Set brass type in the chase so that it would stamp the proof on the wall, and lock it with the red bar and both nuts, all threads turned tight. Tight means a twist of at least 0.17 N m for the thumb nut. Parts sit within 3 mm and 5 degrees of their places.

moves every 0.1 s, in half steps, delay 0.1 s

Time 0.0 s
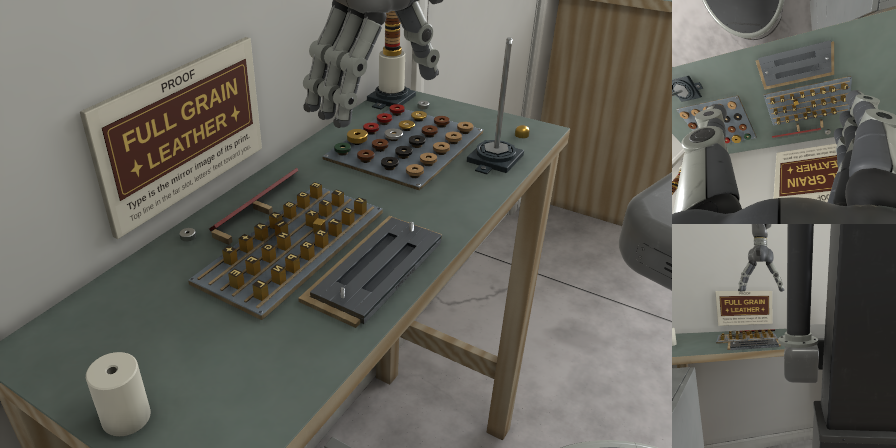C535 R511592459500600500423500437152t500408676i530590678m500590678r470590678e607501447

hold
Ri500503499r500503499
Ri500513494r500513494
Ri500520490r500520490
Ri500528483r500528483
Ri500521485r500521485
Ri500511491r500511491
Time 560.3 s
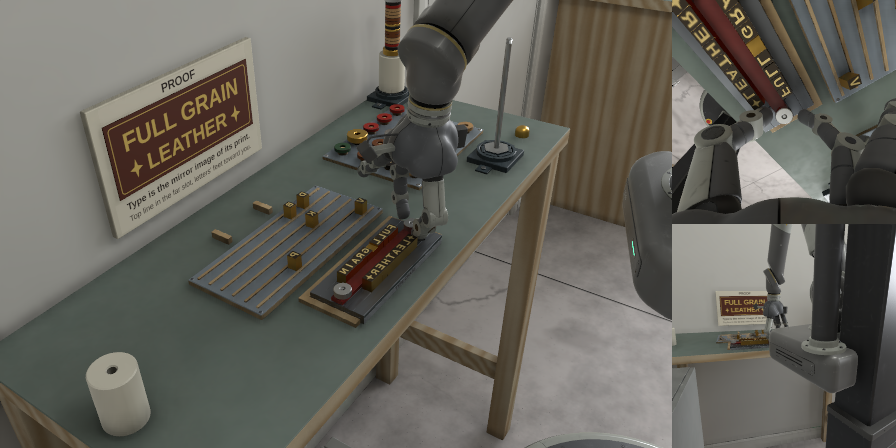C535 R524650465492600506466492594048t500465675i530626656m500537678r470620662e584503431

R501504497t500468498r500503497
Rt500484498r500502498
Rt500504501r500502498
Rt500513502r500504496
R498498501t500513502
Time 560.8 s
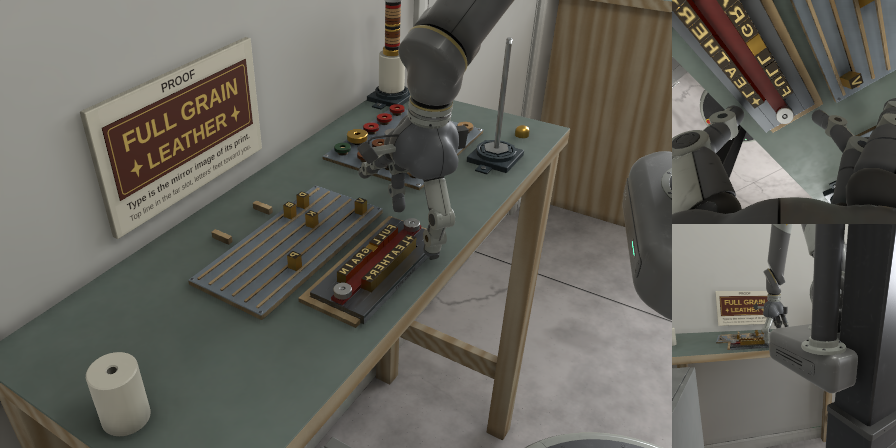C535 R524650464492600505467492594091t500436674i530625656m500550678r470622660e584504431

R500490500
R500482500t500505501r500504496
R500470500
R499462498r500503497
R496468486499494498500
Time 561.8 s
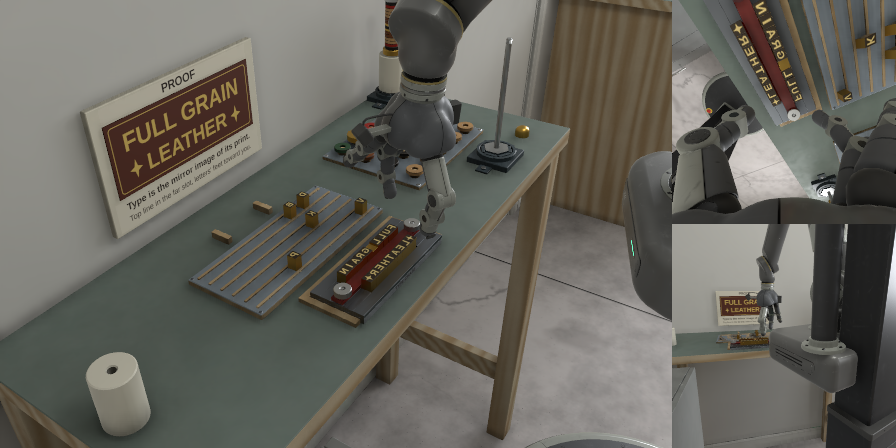C535 R521635453494600503448495585079t500447676i530625656m500550678r470621660e596500430

R475456430500464494500
R477456430500464494500r500503497
R480460437498468496500
R483468449499472498500
R488478466500482500500r500503497
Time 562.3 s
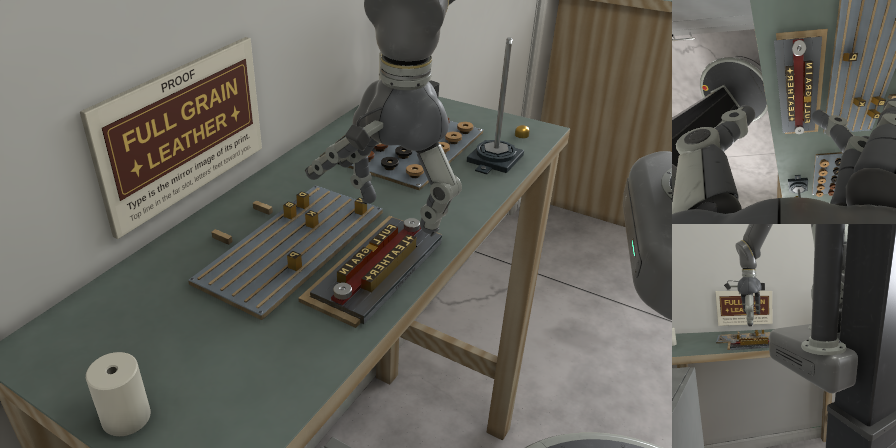C535 R515624435498600502423497564079t500447676i530625656m500550678r470619662e598499428

R495488483500490500500
R500496494r500503497
R499500498r500507494
hold
Rr500508493
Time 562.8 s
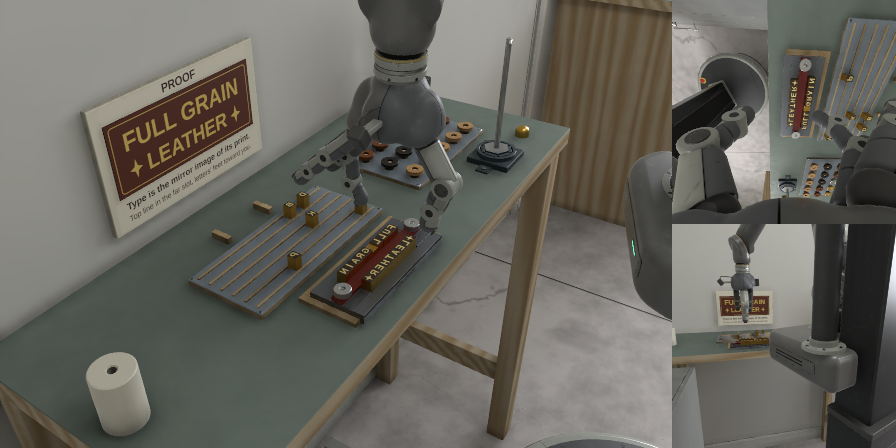C535 R514621431498600502419497558079t500447676i530625656m500550678r470620661e599499428

Rr500503497
hold
hold
hold
hold
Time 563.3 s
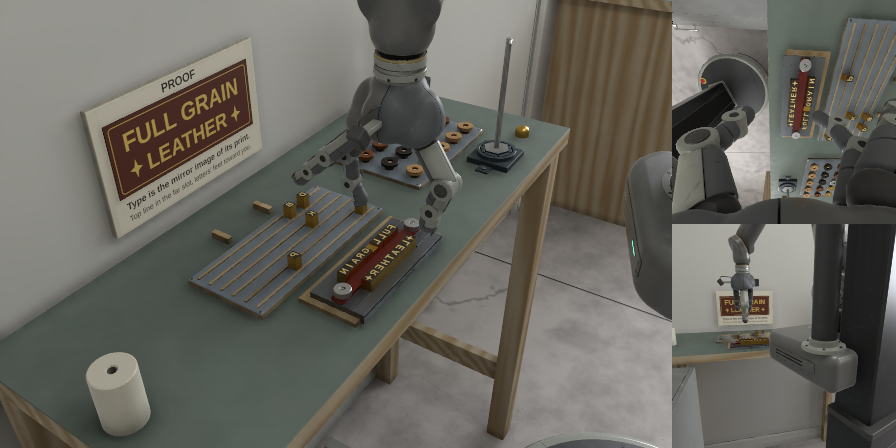C535 R514621431498600502419497558079t500447676i530625656m500550678r470625657e599499428

hold
hold
hold
hold
hold
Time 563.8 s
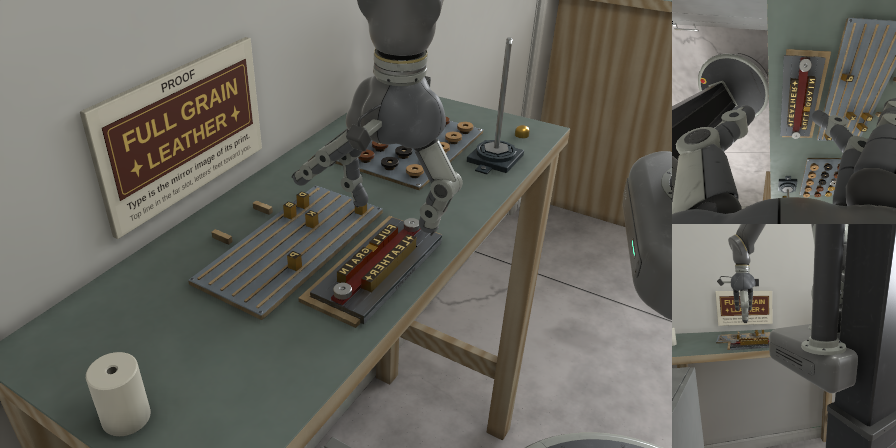C535 R514621431498600502419497558079t500447676i530625656m500550678r470625657e599499428

done
